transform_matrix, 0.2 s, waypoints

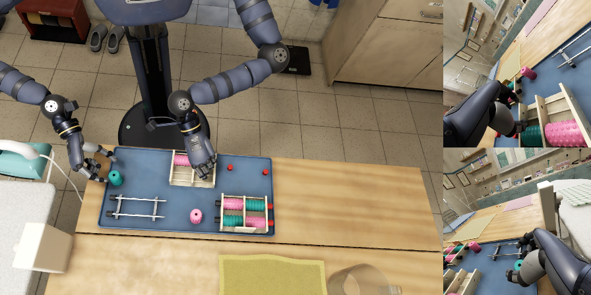R 474 -222 108, 42 71 -57, 86 -51 0, 32, tips 15 14 124, 15 79 125, 6 44 74, -10 40 66, -21 39 60. L 536 45 80, 18 26 -95, -98 7 -17, 25, tips 15 -19 124, 15 -74 126, 6 -44 73, -10 -41 62, -21 -38 57. Camera 856 -84 937, -39 22 -89, 31 95 10
right matrix: 0.287 0.862 0.417 0.474 0.491 -0.506 0.709 -0.222 0.822 0.002 -0.569 0.108; gripper: 0.032; thumb: 0.015 0.014 0.124; index: 0.015 0.079 0.125; middle: 0.006 0.044 0.074; ring: -0.010 0.040 0.066; little: -0.021 0.039 0.060
left matrix: -0.022 -0.984 0.179 0.536 -0.964 0.068 0.257 0.045 -0.265 -0.166 -0.950 0.080; gripper: 0.025; thumb: 0.015 -0.019 0.124; index: 0.015 -0.074 0.126; middle: 0.006 -0.044 0.073; ring: -0.010 -0.041 0.062; little: -0.021 -0.038 0.057

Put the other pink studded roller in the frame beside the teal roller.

right matrix: 0.287 0.862 0.417 0.473 0.493 -0.507 0.708 -0.222 0.821 0.002 -0.570 0.107
left matrix: 0.129 -0.967 0.222 0.555 -0.988 -0.105 0.116 0.036 -0.089 -0.234 -0.968 0.084; gripper: 0.024; index: 0.016 -0.073 0.126; middle: 0.006 -0.044 0.074; ring: -0.010 -0.041 0.064; little: -0.021 -0.038 0.058
